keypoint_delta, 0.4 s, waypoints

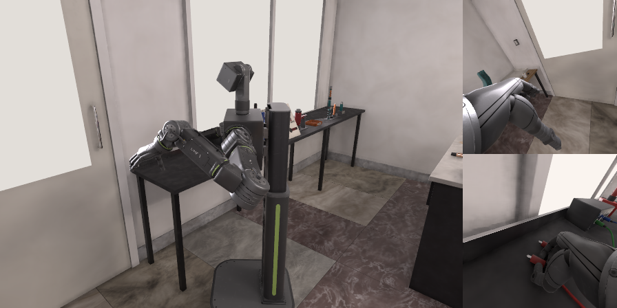R -269 745 2089, -41 90 15, 35 0 94, 1, tips 14 30 89, 15 50 90, 5 37 56, -8 34 51, -17 34 46. L -297 393 955, -16 94 31, 99 14 8, 81, tips 13 10 103, 18 -89 104, 3 -90 105, -11 -90 102, -24 -88 86. Base. Camera 743, 0 34 94, 100 1 0

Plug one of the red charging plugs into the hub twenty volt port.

R500500500502500504498500496t502509495i502490495m500500497r500501496l500500497 L500500500500500500500500500 B500500500
